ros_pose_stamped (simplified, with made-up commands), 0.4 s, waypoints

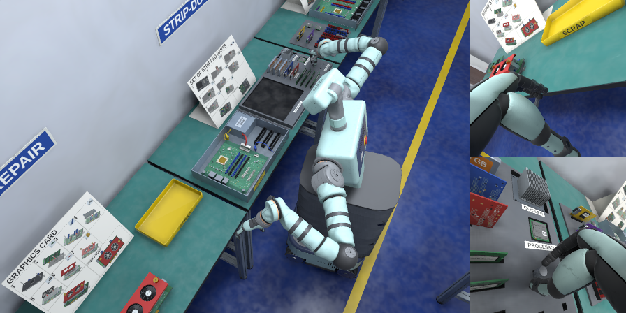R 315 -654 48, 0 0 -100, 59 -81 0, 13, tips 13 22 105, 13 58 105, 5 37 58. L 319 488 113, 0 0 -100, -87 -50 0, 81, tips 13 10 103, 18 -89 104, 3 -90 105. Base. Camera 81 1096 1511, 24 -54 -80, -94 -33 -6
right_pose: {position: {x: 0.3148, y: -0.6536, z: 0.0483}, orientation: {x: -0.950, y: -0.312, z: 0.002, w: 0.000}}
right_gripper: {position: 0.0130}
right_thumb: {thumb_x: 0.0129, thumb_y: 0.0215, thumb_z: 0.1048}
right_index: {index_x: 0.0127, index_y: 0.0576, index_z: 0.1054}
right_middle: {middle_x: 0.0052, middle_y: 0.0367, middle_z: 0.0580}
left_pose: {position: {x: 0.3186, y: 0.4876, z: 0.1134}, orientation: {x: 0.866, y: -0.499, z: -0.002, w: 0.000}}
left_gripper: {position: 0.0806}
left_thumb: {thumb_x: 0.0127, thumb_y: 0.0103, thumb_z: 0.1033}
left_index: {index_x: 0.0178, index_y: -0.0891, index_z: 0.1043}
left_middle: {middle_x: 0.0034, middle_y: -0.0895, middle_z: 0.1052}
base: {forward: 0.0000, left: 0.0000, turn_left: 0.000}

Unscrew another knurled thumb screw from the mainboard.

right_pose: {position: {x: 0.3153, y: -0.6534, z: 0.1161}, orientation: {x: -0.950, y: -0.312, z: 0.002, w: 0.000}}
right_gripper: {position: 0.0126}
right_thumb: {thumb_x: 0.0130, thumb_y: 0.0214, thumb_z: 0.1048}
right_index: {index_x: 0.0125, index_y: 0.0570, index_z: 0.1054}
right_middle: {middle_x: 0.0052, middle_y: 0.0362, middle_z: 0.0628}
left_pose: {position: {x: 0.3184, y: 0.4876, z: 0.1134}, orientation: {x: 0.866, y: -0.499, z: -0.002, w: 0.000}}
